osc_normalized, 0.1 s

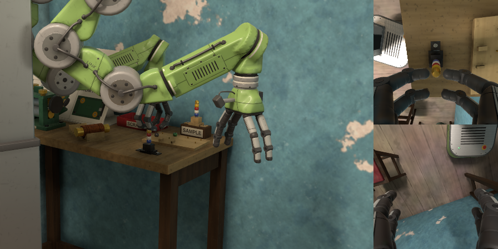R 347 -370 981, 0 0 -100, 0 100 0, 126, tips 18 -74 147, 18 74 147, -18 74 147, -18 -74 147. L 441 146 898, 0 0 -100, 95 31 0, 19, tips 18 18 130, 18 -17 130, -18 -17 131, -18 17 131. Base. Camera -628 -1428 1395, 59 77 -24, 80 -60 3

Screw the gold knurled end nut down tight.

[0.000, 0.000, 0.000, 0.000, 0.000, 0.000, -1.00, 0.000, 0.000, 0.000, 0.000, 0.000, 0.000, 0.000, 0.000, 0.000, 0.000, 0.000, 0.000, 0.019, 0.018, -0.002, -0.002, 0.001, 0.347, 0.70, 0.000, 0.000, 0.000, 0.000, 0.000, 0.000, 0.000, 0.000, 0.000, 0.000, 0.000, 0.000, 0.000, 0.000, 0.000]
